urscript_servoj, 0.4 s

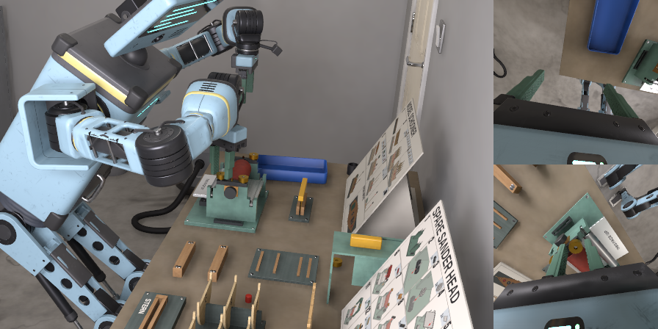R joints 129 38 -79 123 102 -99 -156, 405 -133 133, 0 2 -100, -88 47 1, 32. L joints 142 63 -78 125 -66 108 -113, 386 281 211, 0 0 -100, 0 -100 0, 110. Torso joints 318. Base. Camera 699 -1559 752, -15 91 -38, 98 18 4
servoj([2.2455, 0.6712, -1.3792, 2.1502, 1.7781, -1.7220, -2.7194]) # right
rq_move(180) # right
servoj([2.4711, 1.0988, -1.3634, 2.1763, -1.1510, 1.8801, -1.9808]) # left
rq_move(0) # left
set_torso([0.318])
set_base([0.000, 0.000, 0.0000])

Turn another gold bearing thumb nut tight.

servoj([2.2503, 0.6680, -1.3896, 2.1493, 1.7767, -1.7197, -2.7940]) # right
rq_move(217) # right
servoj([2.4684, 1.0995, -1.3651, 2.1779, -1.1534, 1.8779, -1.9813]) # left
set_torso([0.319])
set_base([0.000, 0.000, -0.0002])
